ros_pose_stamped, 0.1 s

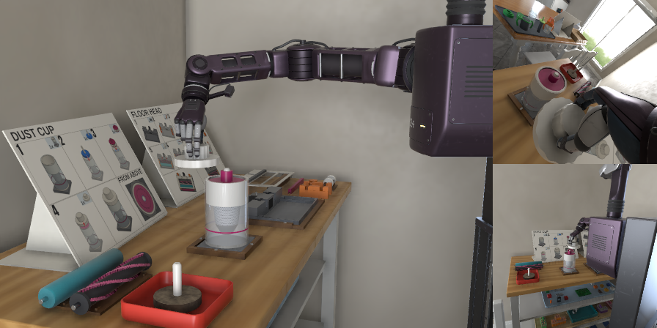R 548 -241 196, 0 -1 -100, 12 99 -1, 49, tips 13 7 105, 20 70 105, 5 69 105, -8 34 49, -17 34 44. Base. Camera 451 968 381, -1 -98 -18, -100 1 0
pose: {position: {x: 0.5479, y: -0.2405, z: 0.1963}, orientation: {x: 0.058, y: 0.998, z: -0.003, w: 0.003}}
gripper: {position: 0.0494}
thumb: {thumb_x: 0.0132, thumb_y: 0.0073, thumb_z: 0.1047}
index: {index_x: 0.0199, index_y: 0.0696, index_z: 0.1051}
middle: {middle_x: 0.0052, middle_y: 0.0690, middle_z: 0.1048}
ring: {ring_x: -0.0081, ring_y: 0.0336, ring_z: 0.0492}
little: {little_x: -0.0174, little_y: 0.0338, little_z: 0.0443}
base: {forward: 0.0000, left: 0.0000, turn_left: 0.000}

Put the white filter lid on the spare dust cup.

pose: {position: {x: 0.5253, y: -0.2069, z: 0.2202}, orientation: {x: 0.005, y: 1.000, z: -0.002, w: 0.003}}
gripper: {position: 0.0344}
thumb: {thumb_x: 0.0140, thumb_y: 0.0265, thumb_z: 0.1026}
index: {index_x: 0.0190, index_y: 0.0601, index_z: 0.1042}
middle: {middle_x: 0.0052, middle_y: 0.0593, middle_z: 0.1029}
ring: {ring_x: -0.0082, ring_y: 0.0340, ring_z: 0.0483}
little: {little_x: -0.0168, little_y: 0.0339, little_z: 0.0442}
base: {forward: -0.0001, left: 0.0000, turn_left: 0.000}
